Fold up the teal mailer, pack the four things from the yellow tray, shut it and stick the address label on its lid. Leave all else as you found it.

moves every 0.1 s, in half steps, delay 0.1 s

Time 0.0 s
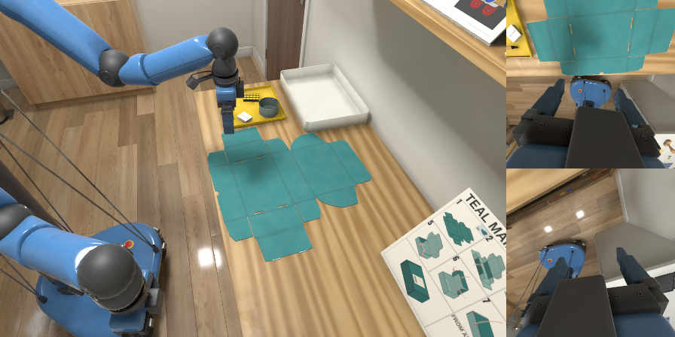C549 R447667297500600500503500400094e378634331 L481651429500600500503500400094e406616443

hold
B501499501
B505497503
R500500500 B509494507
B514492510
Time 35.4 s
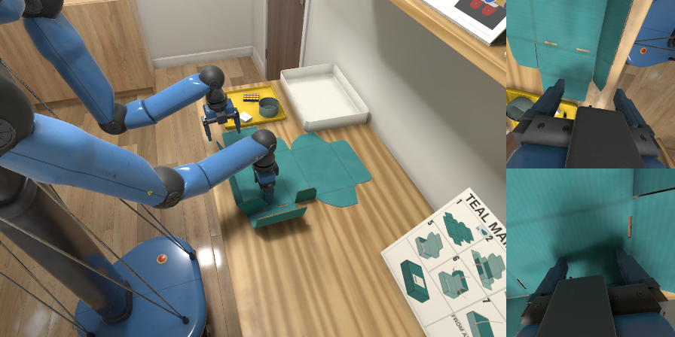C549 R506716413501600500528500404094e447643362 L472692459507600503404508472094e394654438

hold
hold
hold
L505542504
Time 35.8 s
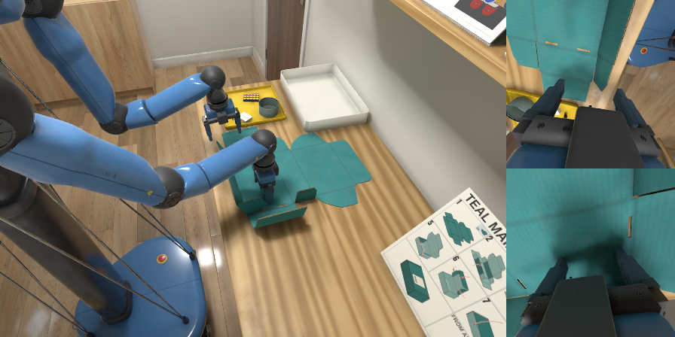C549 R506716413501600500528500404094e447643362 L473693460507600503404507472094e395654438

L506582505
L506594505
L511586508
L537554517
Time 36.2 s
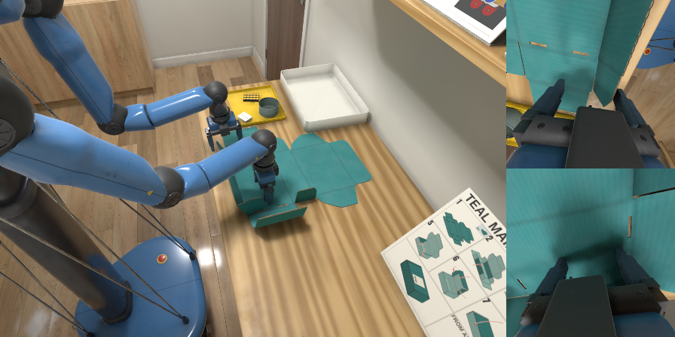C549 R506716413501600500528500404094e447643362 L474706460507600502404507472094e393654438

L566520525
L568504525
L558502519498500499500
L550502509492500497500
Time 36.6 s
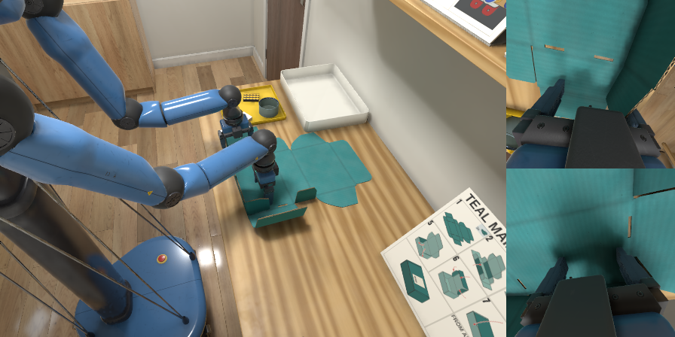C549 R506716413500600500528500404094e447643362 L485713465507600502404507472094e404652441

L550500502485500497500
L552502493482500494500
L552502483482500494500
L546502471482500494500
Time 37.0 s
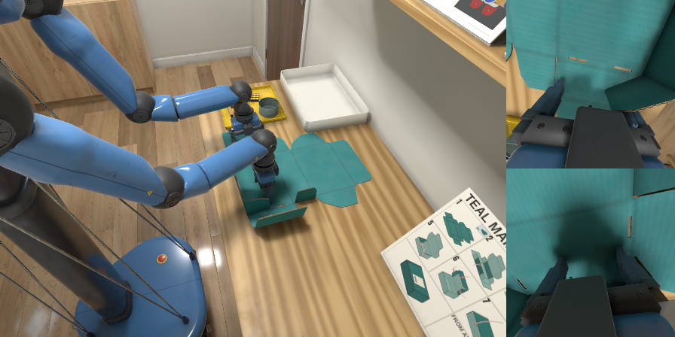C549 R506716413501600500528500404094e447643362 L495713464510599491404507471094e413649445

L541502460482500494500
L530504455481500496500
L521504451481500496500
L508502449488500496500
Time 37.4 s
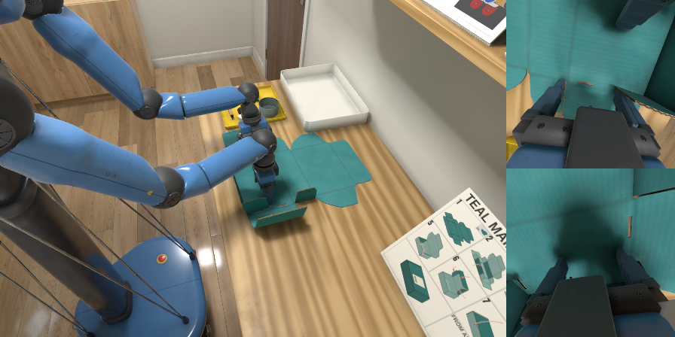C549 R506716413501600500528500404094e447643362 L502713457513597479405507471094e419647446

L498502449
L488504452
L482504460
L478504469
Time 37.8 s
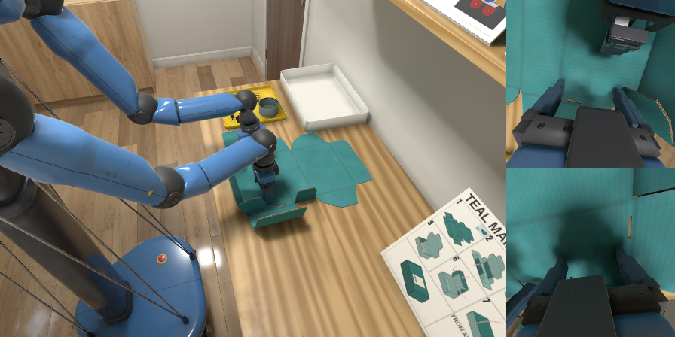C549 R506716413501600500528500404094e447643362 L501713444515596475405507471094e416649442

L478504476
L487504488
hold
hold
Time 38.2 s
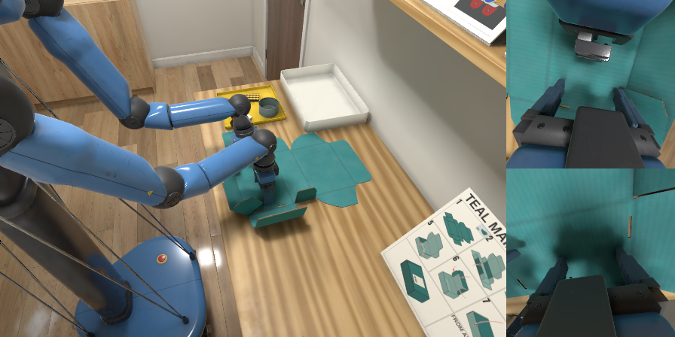C549 R506716413500600500528500404094e447643362 L497713440516596475405508470094e410651440

L511502515499488504500
L519504531500476507500
L523504546501470508500
L521506557503466507500
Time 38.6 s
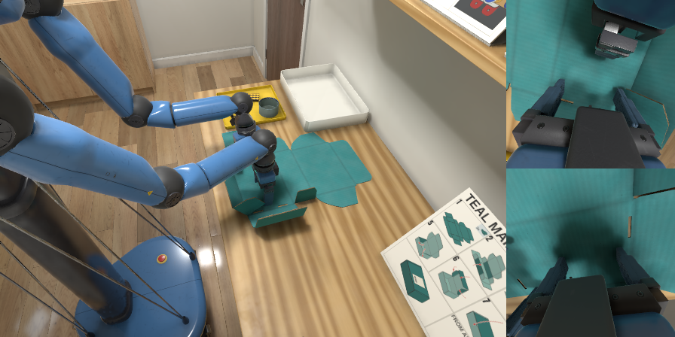C549 R506716413501600500528500404094e447643362 L499713444516596477409505459094e412650441

L515504565503464507500
L505504568503464507460
L492504569503464507460
L483504564503464507460
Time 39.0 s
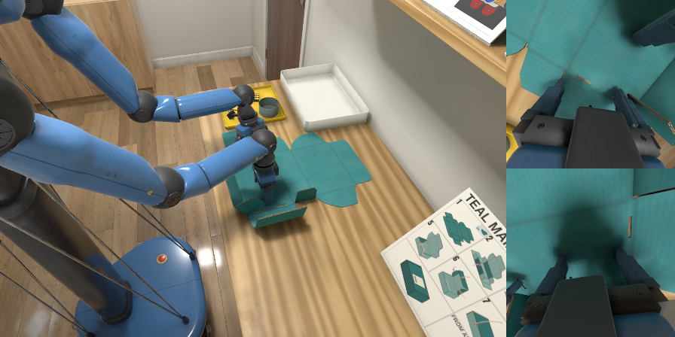C549 R506716413501600500528500404094e447643362 L500713456516597482421502439094e415649444

L495498551502466504500
L511494535502466501460
L522490528503466500460
L523490526503468500460
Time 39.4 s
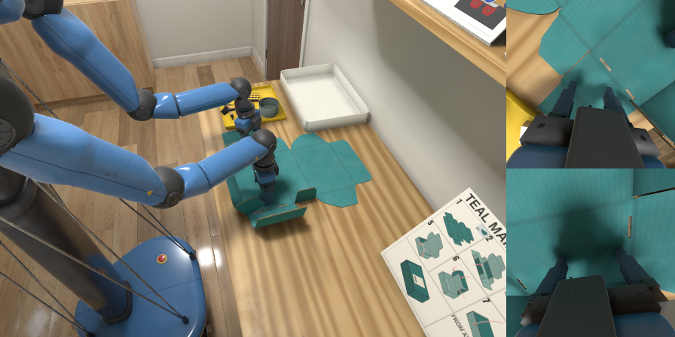C549 R506716413501600500528500404094e447643362 L499712468519598488443501418054e414649447

L521492525503468500460
L521496525500466500460
L523498526500466500469
L524500525501468498500
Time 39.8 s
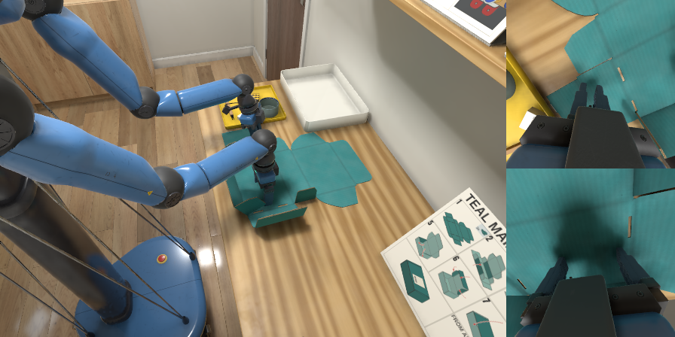C549 R506716413501600500528500404094e447643362 L503710473521598495466502406014e416648448

L525502520500468497500
L526504519498466496500
L528508520498466496500
L528510520500468497500
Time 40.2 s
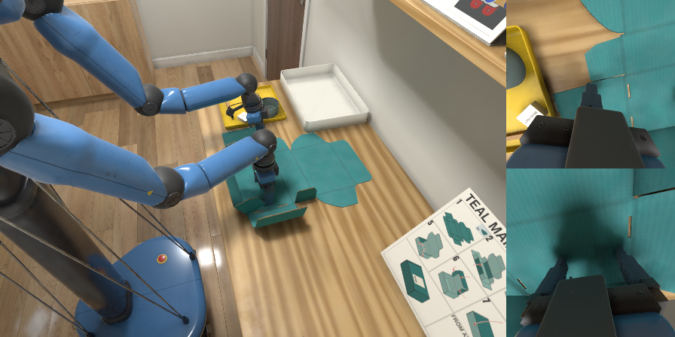C549 R506716413501600500528500404094e447643362 L508710478525597500491502400000e420646449

L529510518500468497500
L529510518498466496500
L527510517498466496500
L524510518500470497500
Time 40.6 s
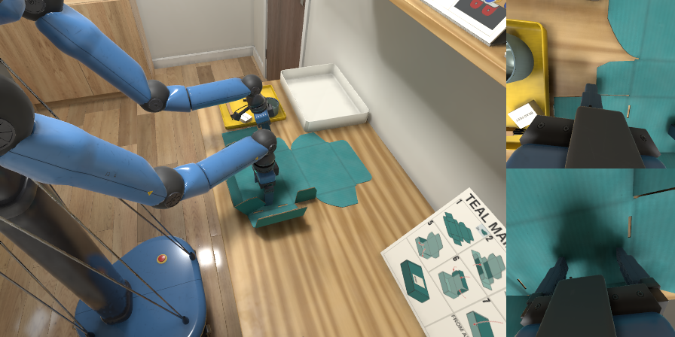C549 R506716413501600500528500404094e447643362 L513711481526596505514501401000e424644450

L516516512498482499500
L509522504
L503524502
L503518502
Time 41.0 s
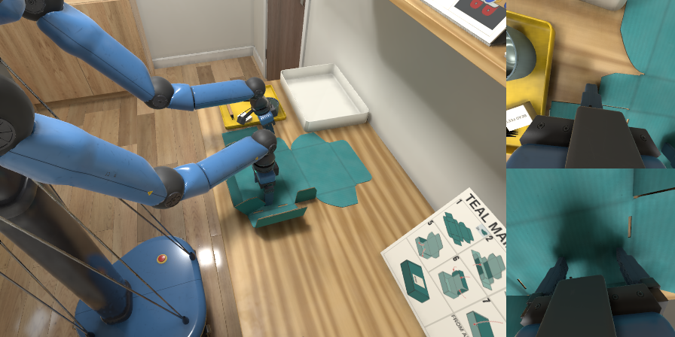C549 R506716413501600500528500404094e447643362 L516715483527596508528500404000e427642452

L503512502
L504508501
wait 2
L507506497
L509504494
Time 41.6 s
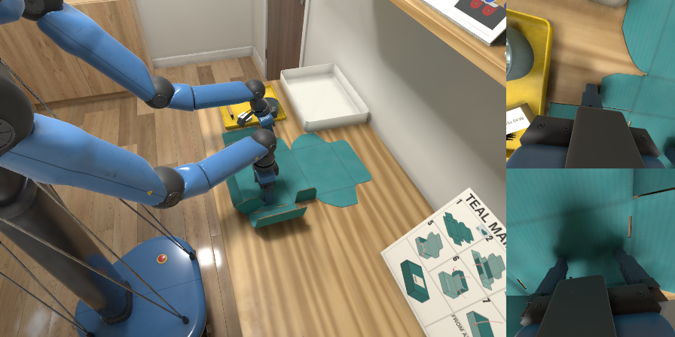C549 R506716413501600500528500404094e447643362 L516716484527596508528500404000e428641452

L512504487
L512504484
L510504490
L506500495
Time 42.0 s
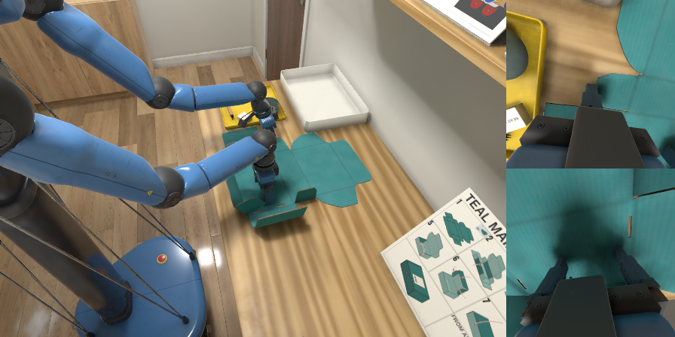C549 R506716413501600500528500404094e447643362 L517716481527596508528501404000e428641451

L506492495
L506482492
L508472489
L509466484
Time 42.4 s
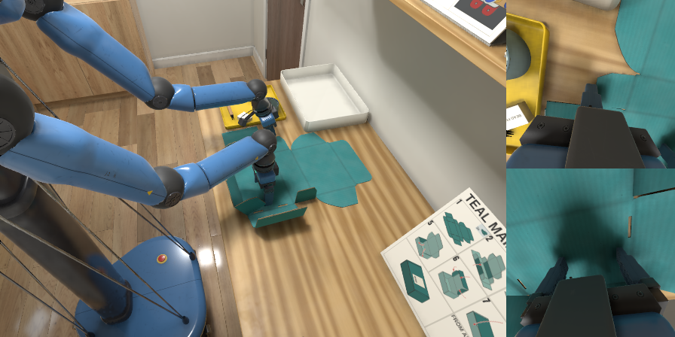C549 R506716413501600500528500404094e447643362 L517713481527596509528501404000e428641450

L511464478
L510466473496500499500
L512470467494500498500
L514478463493500500500
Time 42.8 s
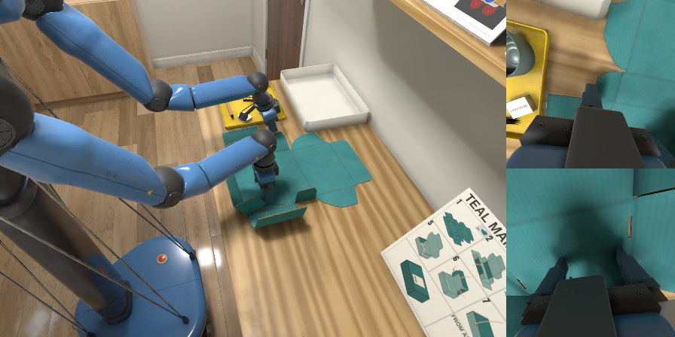C549 R506716413501600500528500404094e447643362 L518704477527596508528500404000e427642449

L515488459493500500500
L516498457494500498500
L517508456494500498500
L517516453493500500500
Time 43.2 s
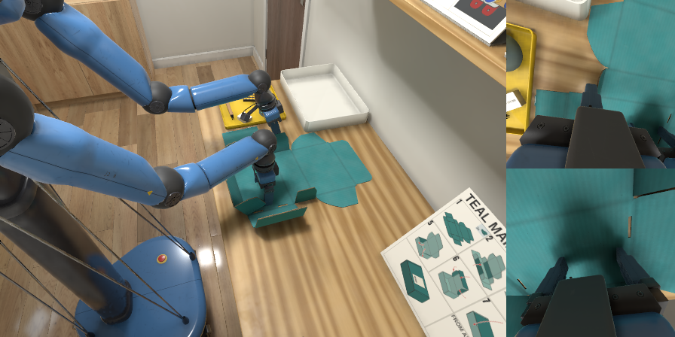C549 R506716413501600500528500404094e447643362 L520700470528596505528497404000e427643446

L517518456493500500500
L517520460494500498500
L515526466494500498500
L512530469
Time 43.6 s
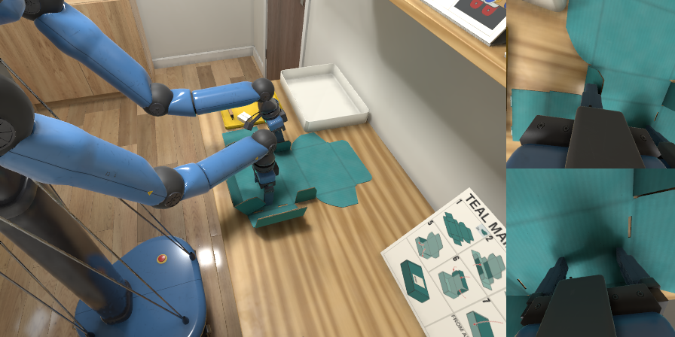C549 R506716413501600500528500404094e447643362 L523703459529596500528492404000e429642444

L512532474496500499500
L511536478493500500500
L508536486493502500500
L506532492496502499500
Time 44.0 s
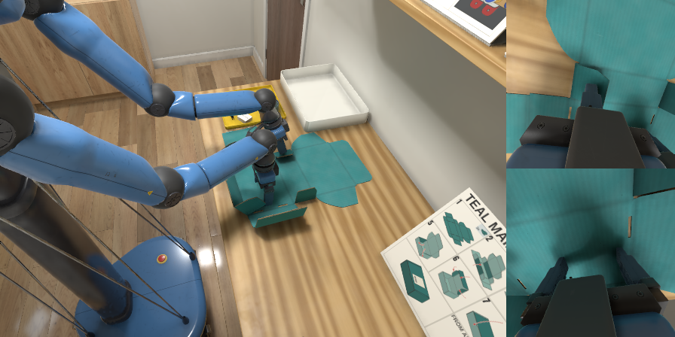C549 R506716413501600500528500404094e447643362 L525710453530595496528488405000e430641442

L505520496
hold
hold
hold
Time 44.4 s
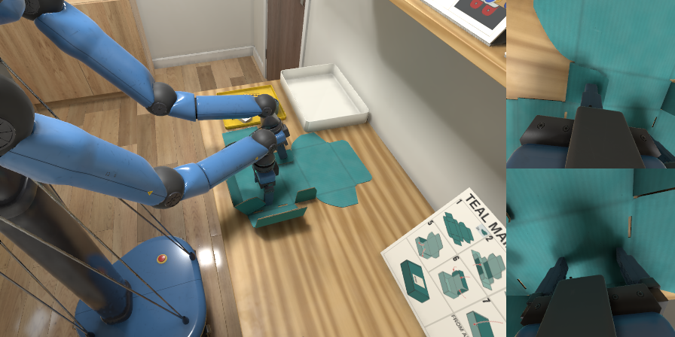C549 R506716413501600500528500404094e447643362 L526713451531595494527486405000e431641442

hold
L502506501
hold
hold
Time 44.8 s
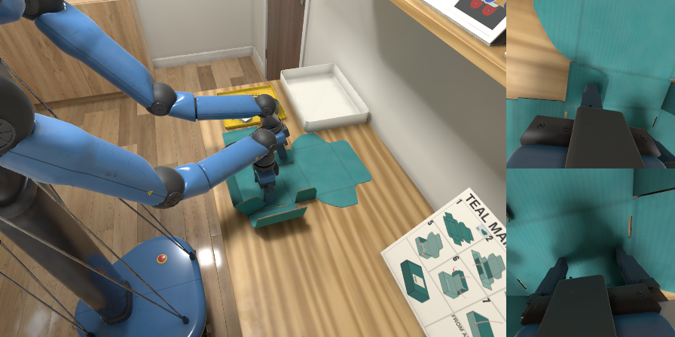C549 R506716413501600500528500404094e447643362 L526713451531595494527486405000e431641442

hold
L502492504502500501500
L501478508504502501500
L499468519509514501500
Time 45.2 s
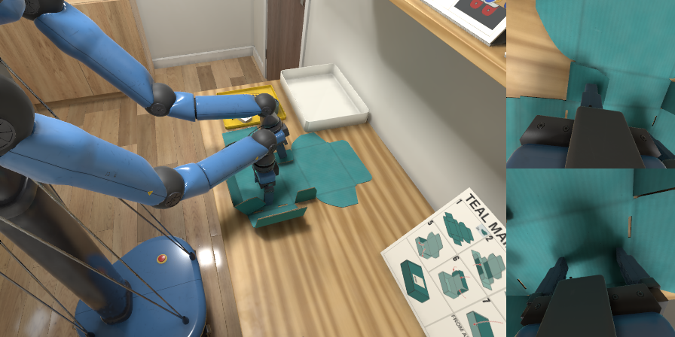C549 R506716413501600500528500404094e447643362 L525712451530595495527487405000e431641442

L498464530512528504500
L498468540515534503500
L496476546516536505500
L494488550516536505500
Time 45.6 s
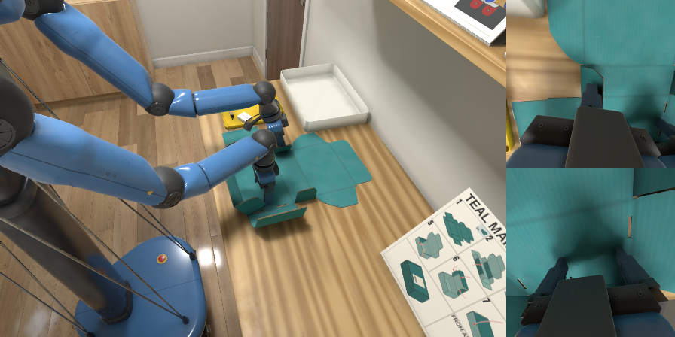C549 R506716413501600500528500404094e447643362 L524704457529596498510495401000e429642444

L493496547514534505540
L493508544514534505540
L495520538515534503540
L496524536515534503540
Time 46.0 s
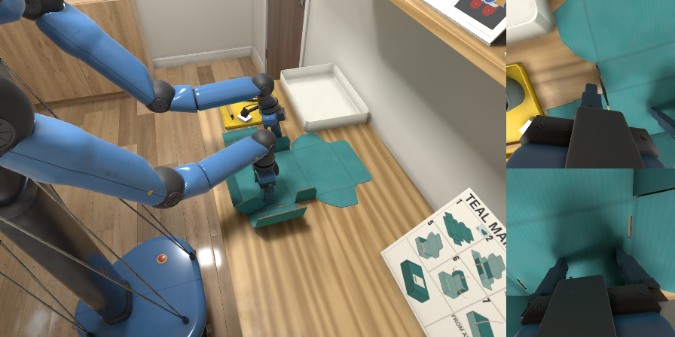C549 R506716413501600500528500404094e447643362 L521703468525597503479508402000e430641447

L497524535514534505540
L498520530514536505540
L497516525514536505540
L499510514511536505540
